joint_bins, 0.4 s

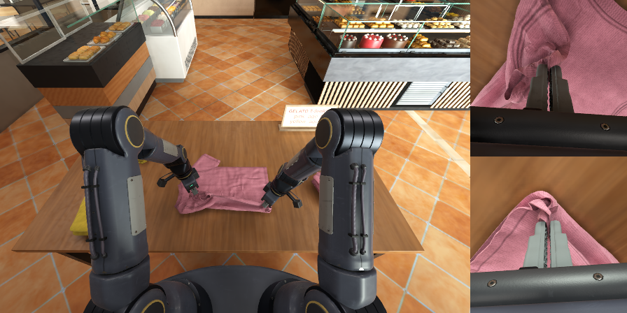R joints -14 53 -20 108 28 24 107, 438 -132 841, 0 26 -97, -74 65 18, 4. L joints -12 49 -20 98 7 37 115, 479 175 879, -4 -16 -99, 85 52 -12, 2. Torso joints 581. Base. Head 0 49. Camera 52 0 1592, 66 0 -75, 0 -100 0

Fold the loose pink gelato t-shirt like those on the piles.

135 133 127 121 150 136 155 6 144 145 135 103 139 139 152 5 128 128 128 128 128 128
